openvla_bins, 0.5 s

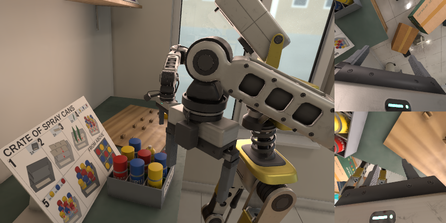R -8 60 973, -6 92 38, -49 -36 79, 63. L 49 116 402, -6 92 38, 68 32 -66, 110. Base. Camera 566, 6 -92 -38

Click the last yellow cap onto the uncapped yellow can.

131 104 222 128 128 128 146 128 128 128 128 128 128 255 128 128 128
